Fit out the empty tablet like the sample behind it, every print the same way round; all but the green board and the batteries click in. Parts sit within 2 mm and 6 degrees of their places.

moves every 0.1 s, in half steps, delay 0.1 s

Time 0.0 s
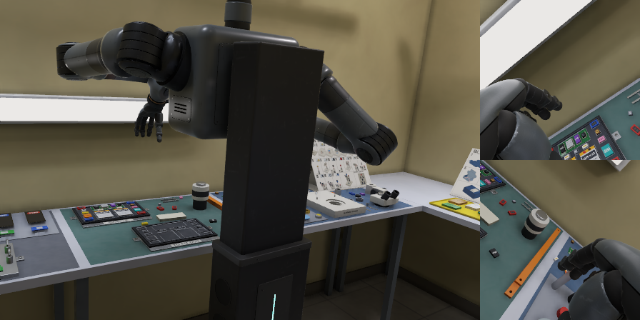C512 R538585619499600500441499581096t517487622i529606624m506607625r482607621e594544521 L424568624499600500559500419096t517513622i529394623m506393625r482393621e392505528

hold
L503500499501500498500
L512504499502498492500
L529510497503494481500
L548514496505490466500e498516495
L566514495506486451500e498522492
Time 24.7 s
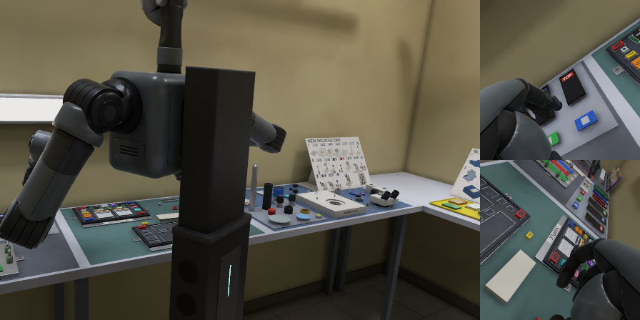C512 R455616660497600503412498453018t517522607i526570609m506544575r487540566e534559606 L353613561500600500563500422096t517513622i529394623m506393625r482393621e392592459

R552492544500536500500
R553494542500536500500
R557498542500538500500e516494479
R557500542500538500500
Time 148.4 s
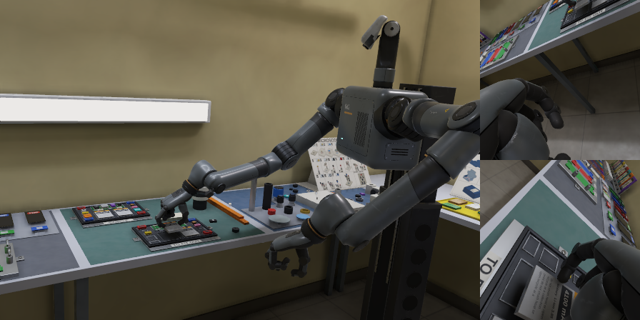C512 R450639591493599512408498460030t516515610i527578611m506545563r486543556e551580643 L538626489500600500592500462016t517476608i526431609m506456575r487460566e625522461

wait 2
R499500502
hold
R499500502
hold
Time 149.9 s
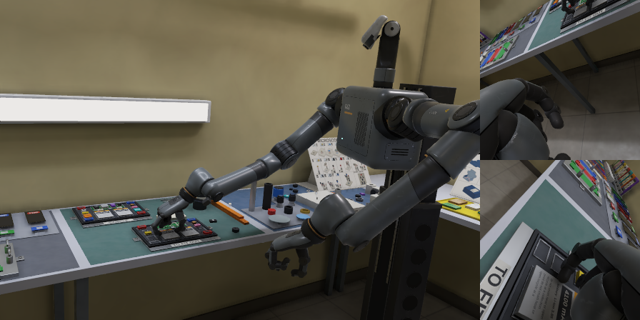C512 R448645587491599511409497460030t516515610i527578611m506545563r486543556e549578636 L539626489500600500592500462016t517476608i526431609m506456575r487460566e625522461

hold
hold
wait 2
R500502500t502508498i499492498
Rt499500500i500499500
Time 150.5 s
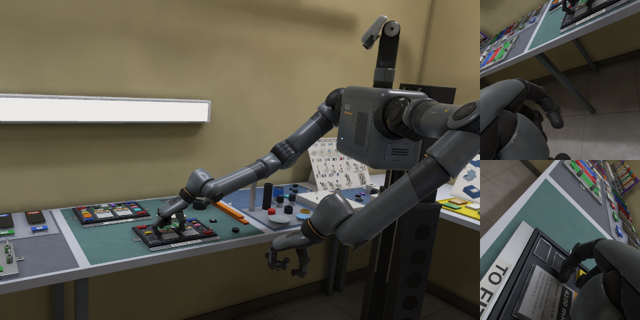C512 R448645586491599511408497460030t516515610i527578611m506545563r486543556e549578636 L539626489500600500592500462016t517476608i526431609m506456575r487460566e625522461

Rt500499502i500501502
Rt500498503i500502503
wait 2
R501496503 L495488497
R501482503t500499501 L488466493
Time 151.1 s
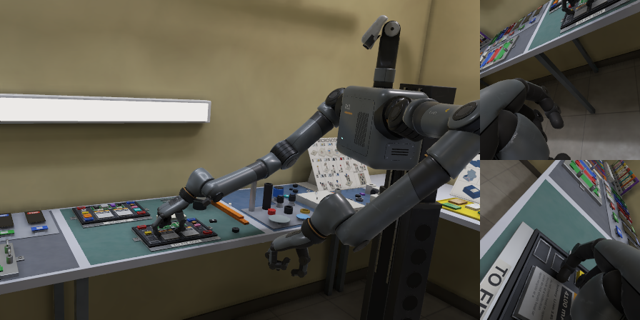C512 R448645586491599511409497460033t515513613i527580614m506545563r486543556e549578636 L539626489500600500592500462016t517476608i526431609m506456575r487460566e625521461

R505460507t500500501 L482442488
R514440516498500499500t501499500i500501500m500499505r500499504 L474420484
R527428530496500498500t502503494i500496495m500499512r500498510 L471406482
R541424542495500497500t501509494i499491495 L470402479
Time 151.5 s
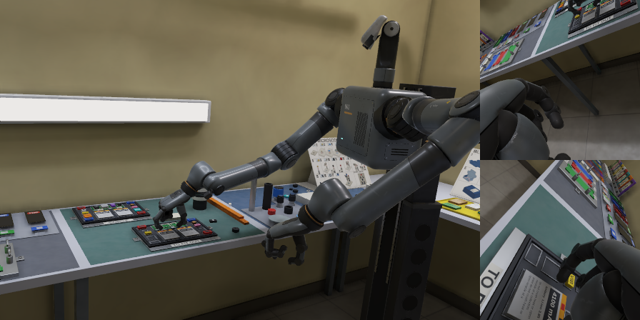C512 R450635589492599510408497460033t516513613i527580614m506544567r487542559e552581645 L534612485500600500592500462016t517476608i526431609m506456575r487460566e626513463

R548424551494500494500t501510496i499490496m500500506r500499506 L470408479
R548420551494500494500t500501499i500499498m500500501r500500502 L472416480
R545418547494500494500t500499499i500498499e522502560 L476432485
R544416544495500493500t500501499i500498500 L483450489
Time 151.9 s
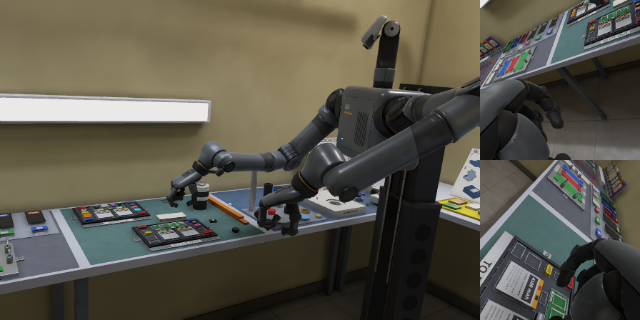C512 R460618599494600506408497460021t517520608i526572609m506544575r487540567e558584659 L527593481500600500592500462016t517476608i526431609m506456575r487460566e627507464

R544414541497500494500t500503500 L490470493
R542412541496500495500t500501500i500499500 L496486498
R540416540496500495500t500503499i500497499m500500499r500500499
R537424538496500495500t500499500i500499500m500500501r500499500 L500500500
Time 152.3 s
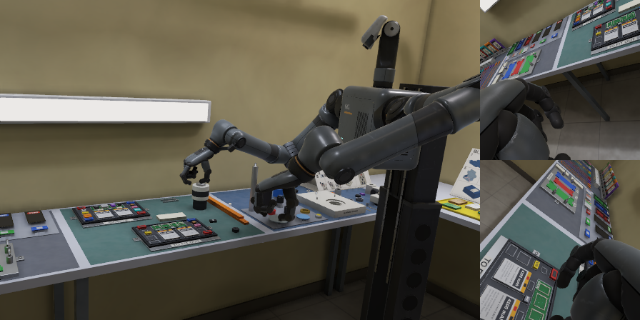C512 R469600608497600502408498460018t517522608i526569609m506544575r487540567e561583668 L526588480500600500592500462016t517476608i526431609m506456575r487460566e628506464

R529438531t500502500i500497500m500500499r500500499
R520454522497500496500t500501501i500501501m500500501r500500501
R511472513
R504486505
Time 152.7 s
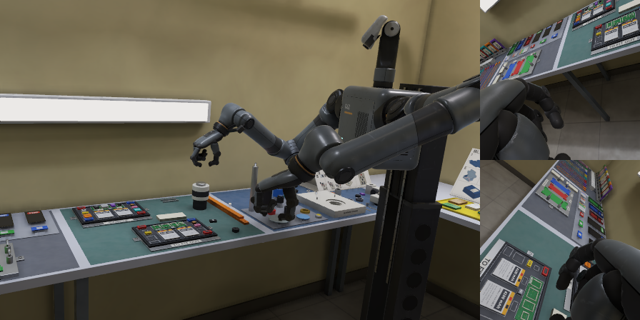C512 R475588614499600500408499460016t517524608i526568609m506544575r487540567e562582671 L526588480500600500592500462016t517476608i526431609m506456575r487460566e628506464

hold
hold
hold
B500500499
B500500496
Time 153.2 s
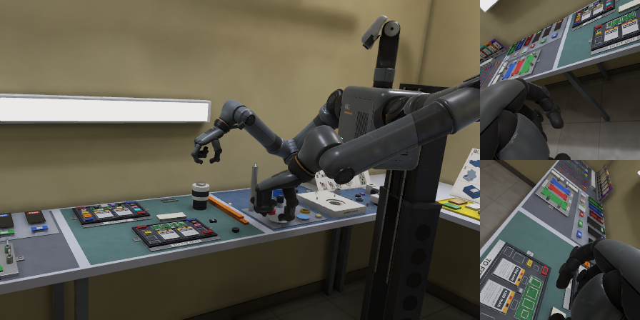C512 R475587614499600500408500460016t517524608i526569609m506544575r487540567e562582671 L526588480500600500592500462016t517476608i526431609m506456575r487460566e628506464

B500500490
B500500485
B500500480
R501502503 L499500502 B500500476
